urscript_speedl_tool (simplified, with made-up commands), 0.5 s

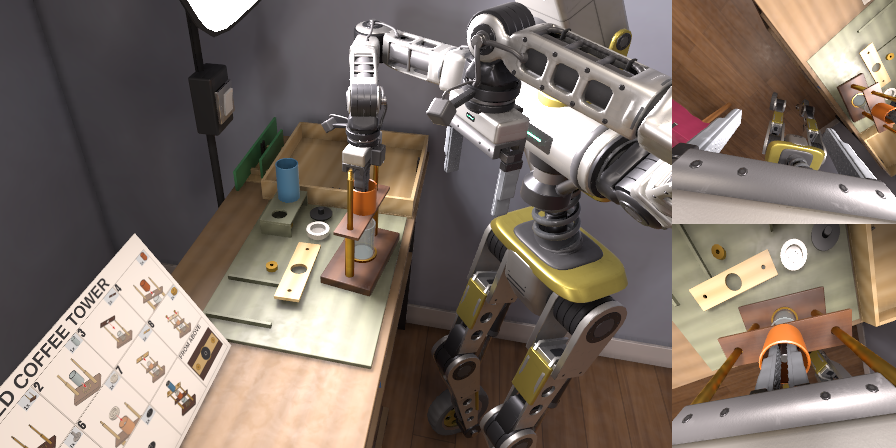R 50 655 991, 0 100 0, 38 0 92, 10. L 190 417 645, 0 100 0, -37 0 93, 110. Base. Camera 1664, 0 60 80, 100 1 0

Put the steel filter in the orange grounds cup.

right: speedl(in_tool([0.000, 0.000, 0.001, 0.00, -0.01, 0.00]), a=5)
right: rq_move(208)
left: speedl(in_tool([0.000, 0.000, 0.000, 0.00, 0.00, 0.00]), a=5)
left: rq_move(0)
set_base([0.000, 0.000, 0.000])
